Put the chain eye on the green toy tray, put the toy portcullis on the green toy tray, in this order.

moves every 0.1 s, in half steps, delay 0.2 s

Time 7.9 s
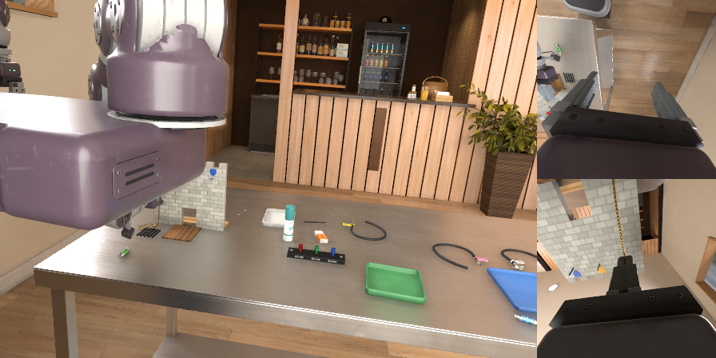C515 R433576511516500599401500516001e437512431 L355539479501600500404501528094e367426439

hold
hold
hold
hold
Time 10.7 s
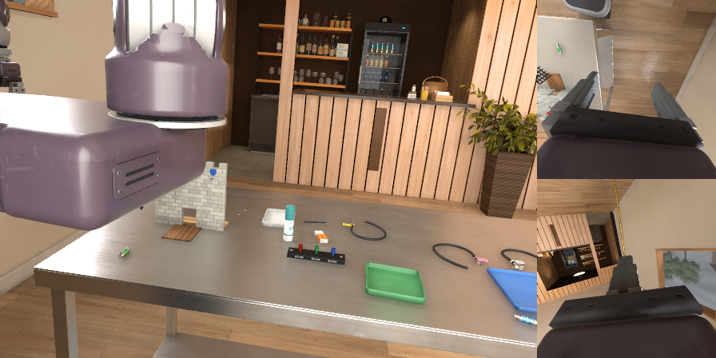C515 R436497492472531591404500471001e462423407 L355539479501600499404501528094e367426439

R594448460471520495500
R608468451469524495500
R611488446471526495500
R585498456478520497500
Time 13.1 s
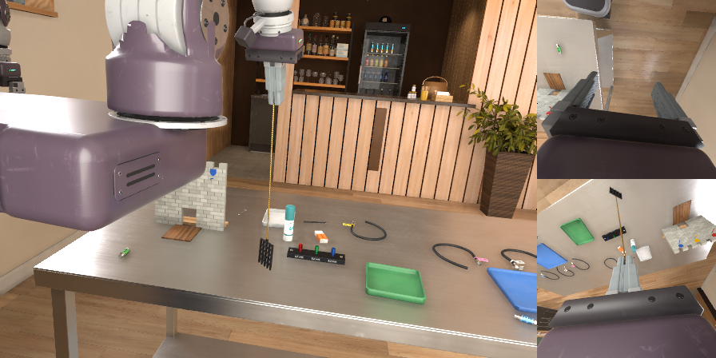C515 R505515453511595530407499535001e481412388 L355539479501600500404501528094e367426439

hold
hold
R501498497
hold
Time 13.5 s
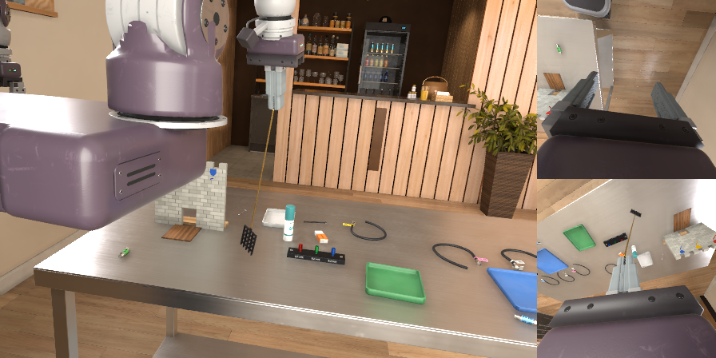C515 R505517453509597524406500535001e483413392 L355539479501600500404501528094e367426439

hold
hold
hold
hold
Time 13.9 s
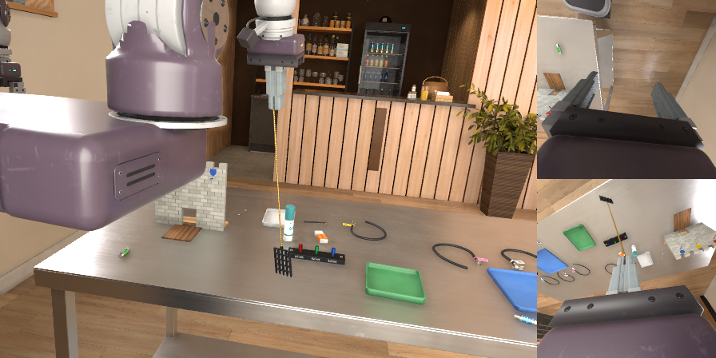C515 R505517453509597525406500535001e483413392 L355539479501600500404501528094e367426439

hold
hold
hold
hold
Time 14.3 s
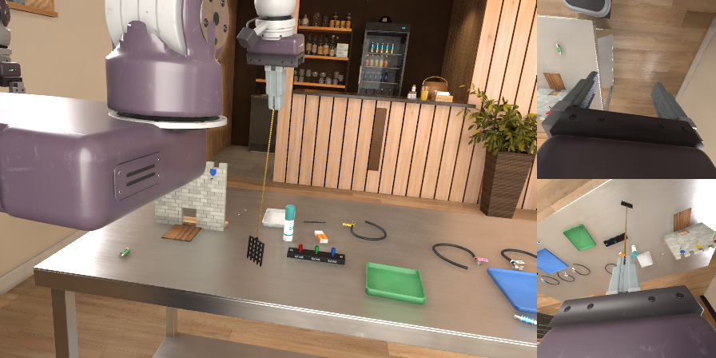C515 R505517453509597525406500535001e483413392 L355539479501600500404501528094e367426439

hold
hold
hold
hold
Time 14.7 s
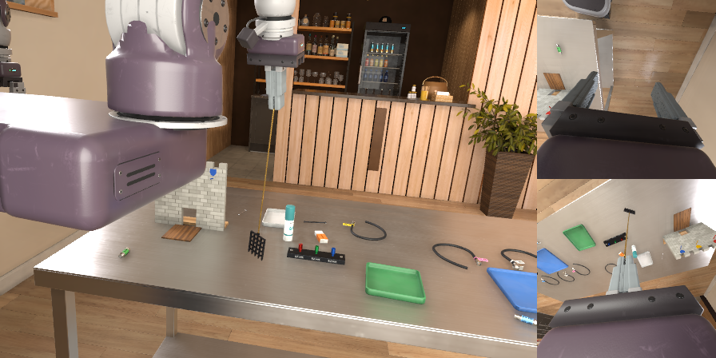C515 R505517453509597525406500535001e483413392 L355539479501600500404501528094e367426439

hold
hold
hold
hold
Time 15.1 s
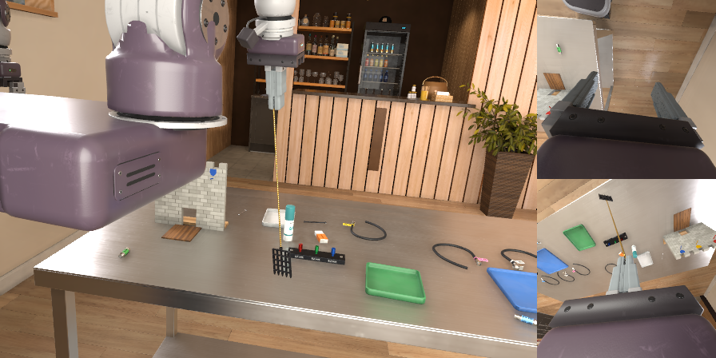C515 R505517453509597525406500535001e483413392 L355539479501600500404501528094e367426439

hold
hold
hold
hold
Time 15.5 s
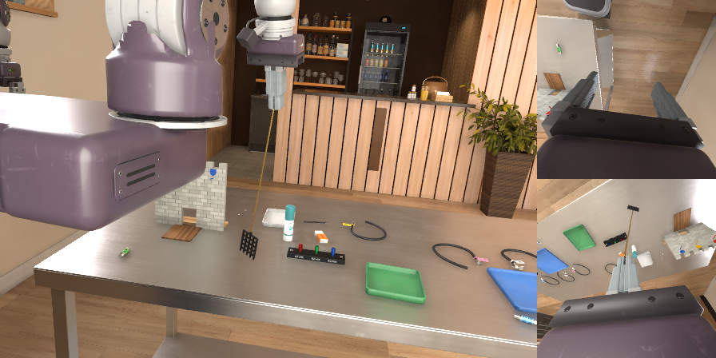C515 R505517453509597525406500535001e483413392 L355539479501600500404501528094e367426439

hold
hold
hold
hold
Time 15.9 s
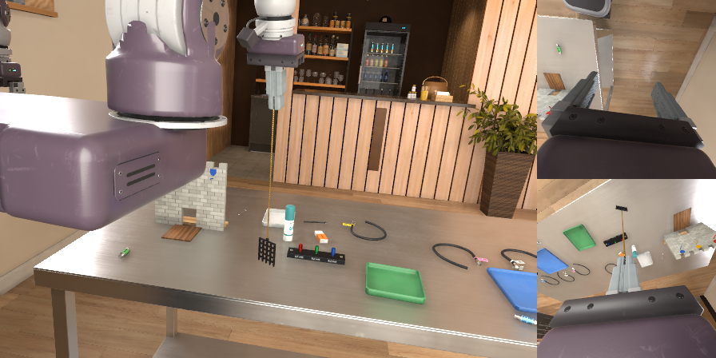C515 R505517453509597525406500535001e483413392 L355539479501600500404501528094e367426439

hold
hold
hold
hold
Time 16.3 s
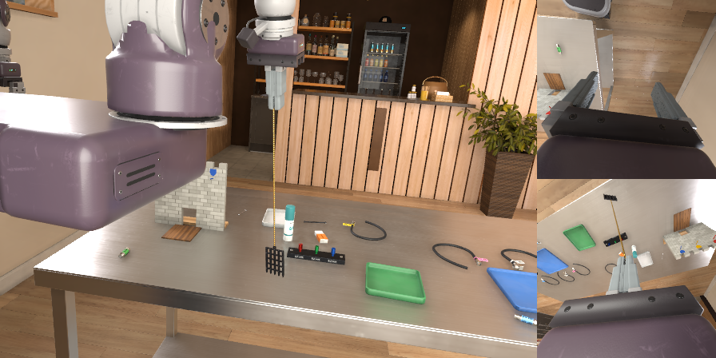C515 R505517453509597525406500535001e483413392 L355539479501600500404501528094e367426439

hold
hold
hold
hold
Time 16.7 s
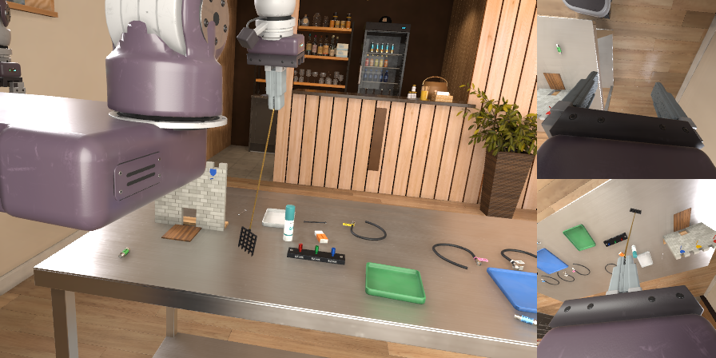C515 R505517453509597525406500535001e483413392 L355539479501600500404501528094e367426439

hold
hold
hold
hold
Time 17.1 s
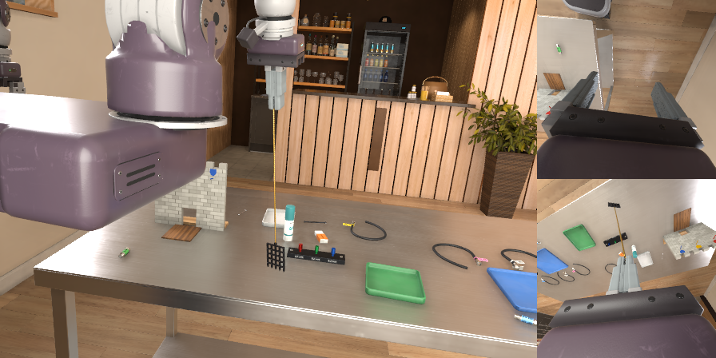C515 R505517453509597525406500535001e483413392 L355539479501600500404501528094e367426439

hold
hold
hold
hold
